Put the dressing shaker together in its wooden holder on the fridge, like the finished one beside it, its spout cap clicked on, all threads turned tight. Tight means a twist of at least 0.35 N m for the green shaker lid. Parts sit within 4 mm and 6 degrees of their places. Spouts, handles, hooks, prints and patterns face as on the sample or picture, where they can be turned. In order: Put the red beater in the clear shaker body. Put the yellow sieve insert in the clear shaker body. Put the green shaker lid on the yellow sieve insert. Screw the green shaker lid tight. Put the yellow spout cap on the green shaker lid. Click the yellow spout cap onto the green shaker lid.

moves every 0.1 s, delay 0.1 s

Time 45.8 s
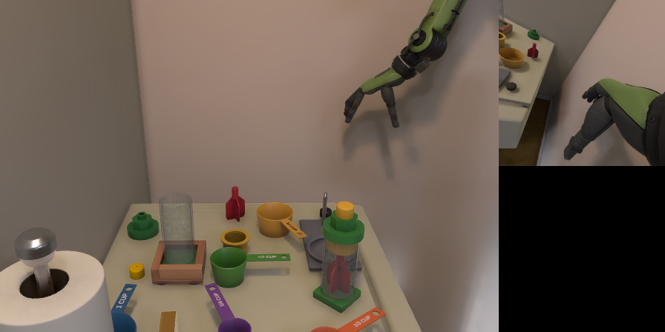C525 R580595528500600500407500537096t515488623i521606624m504606625r487607622e637483526

hold
Rt505503501i501504499m500501500
Rt529521502i504516492m500511498r499504499
Rt553554491i509530481m501527492r497517493
Rt551583470i511535473m501539482r493530484
Rt529576464i509526478m502539474r492530480
Rt503550473r493525478
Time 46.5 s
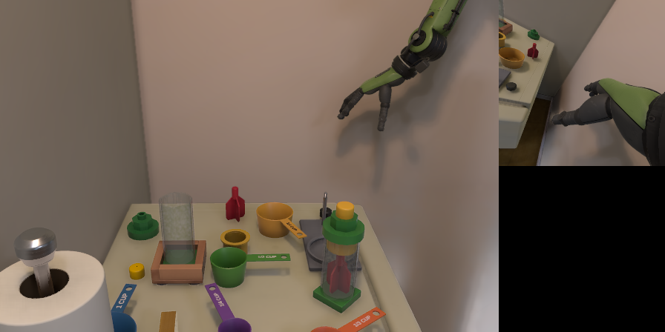C525 R580595528500600500407500537073t574550609i531636605m505639614r483630612e637483526

Rt494522486i502507491
Rt494510495
Rt497505497
B500500505
B500500518
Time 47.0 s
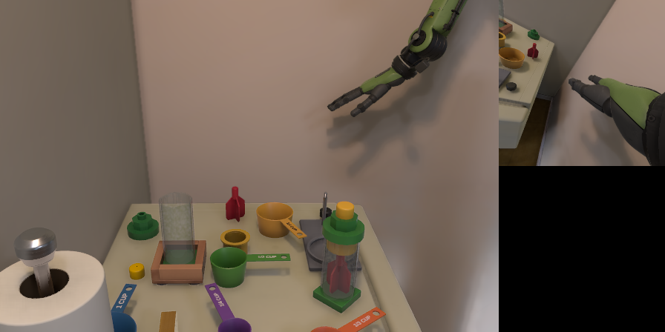C525 R580595528500600500407500537050t570586588i534646593m506657598r478648594e637483526

R499500499 B500500535
B500500551
R498500498 B500500562
B500500568
R499499499 B500500568
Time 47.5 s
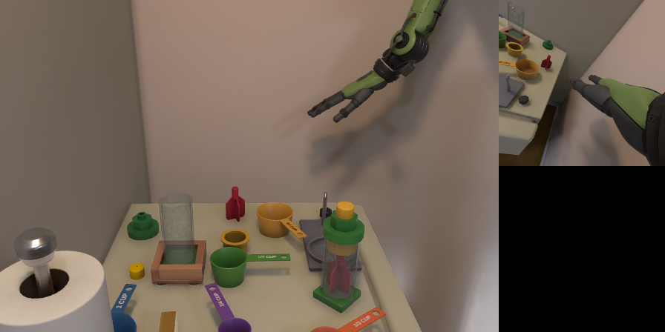C525 R564595515500600500403500523049t569588587i534646593m506657598r477648593e621483521

B500500563
B500500553
R501500500 B500500540
R501500501 B500500523
B504500508
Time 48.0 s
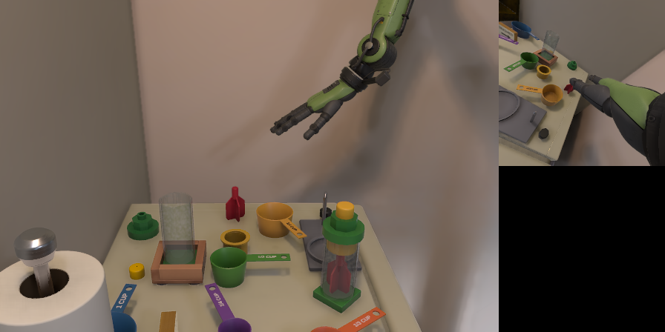C525 R541595489500600500400500501049t569588587i534646593m506657598r477648593e595483507

R502500502 B515500503
B529500507
B537500511
B534500511
B521500507
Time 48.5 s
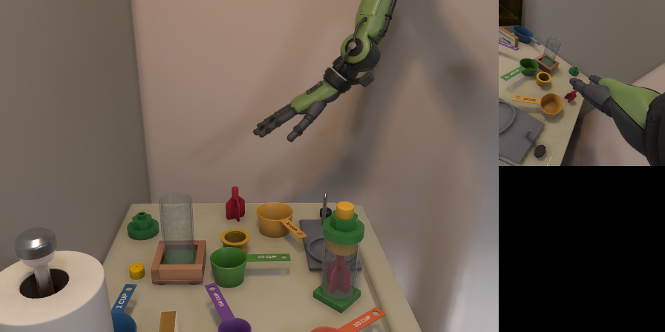C525 R527595486500600500400500499049t569588587i534646593m506657598r477648593e580483506

hold
hold
hold
hold
hold
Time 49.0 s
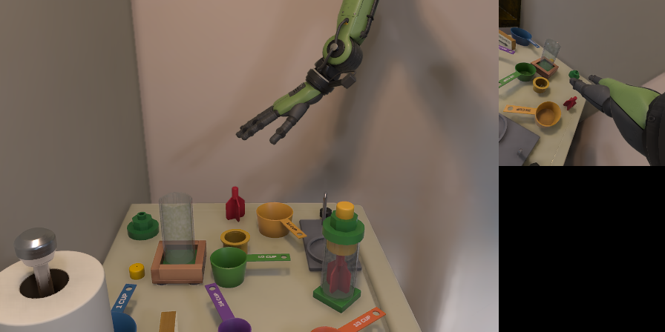C525 R525595485500600500400500498049t569588587i534646593m506657598r477648593e577483505

hold
hold
hold
hold
R498499501i500499501m500498503r500499501
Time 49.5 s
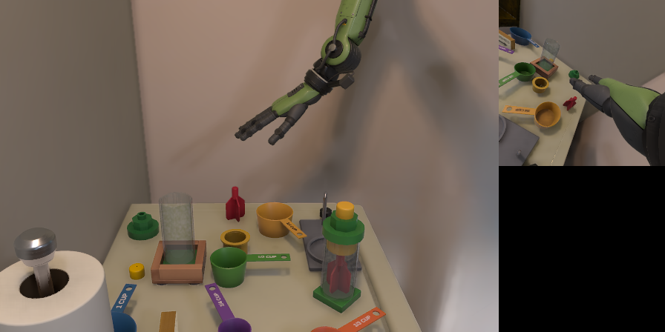C525 R524595485500600500400500498049t569588587i534646593m506657598r477648593e577483505

R493493509501500503500i499491510m500489512r501491510
R490485519502501508500i499489512m500487514r501488512
R491477532502502513500i499487513m500487513r501488512
R492473542501504516500i498484513m500482513r502483513
R499479543499506517500i500499501m500499501r500498502
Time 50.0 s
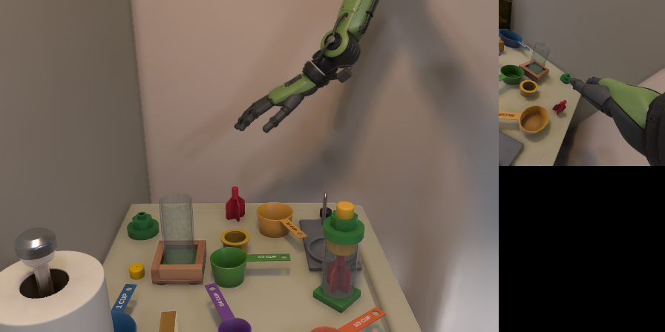C525 R519589492489599502401489499038t569588587i533636604m506645611r479637605e586484513

R506489536498508516500t499500500i499498502m500498501r500497502
R510499525496510515500t499501499i499496502m500495503r500495503
R511507514494511514500t498501499i499492505m500490506r501491506
R510514505493513512500t496503499m500492505
R507517498492515510500t495503499i499494503m500494504r501494504
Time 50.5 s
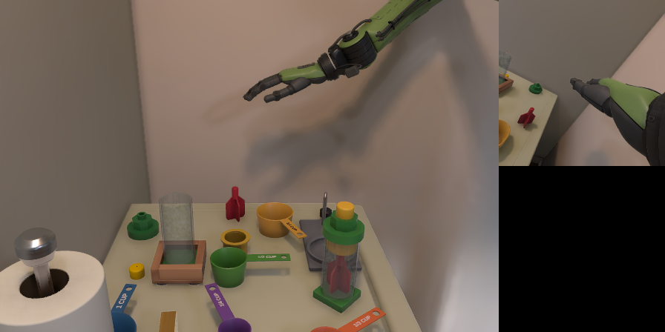C525 R521584509462592501409462516026t568588586i531625612m506633619r480625614e620513531

R503519493491517508500t502499501i500498501m500500501r500499501
R497521489491519506500i500499501m500501499
R491524486491521501500t504497501
R487524484490521496500r500501499
R482524480489519491500
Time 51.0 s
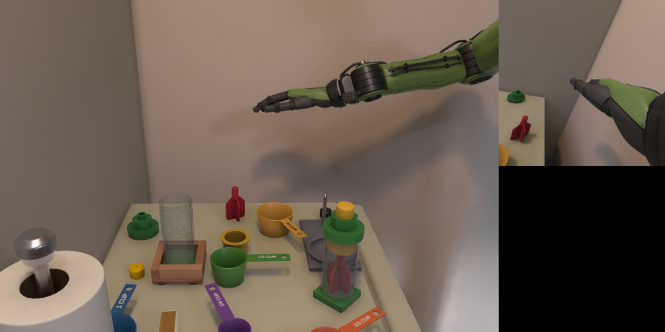C525 R521595506451587501425457550023t568588587i531622614m506630621r480622616e634562517

R480523477489517485500
R480521474489513480500
R481516471489509478500
R484509470490505476500
R486504469490502475500
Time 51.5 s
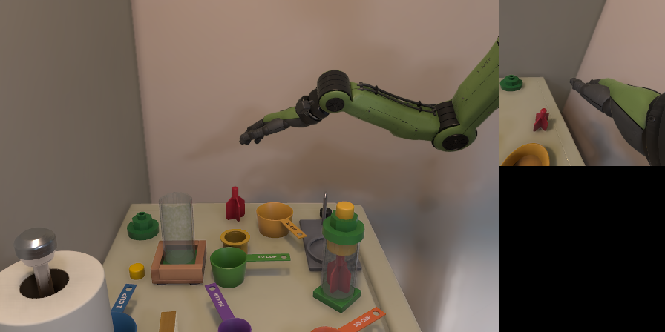C525 R511607491482598492435494576024t569588587i531622614m506630621r480623615e603586481

R488500468490498475500
R490497467491495477500
R492499468492493482500
R494503472494493488500
R497504483496496494500
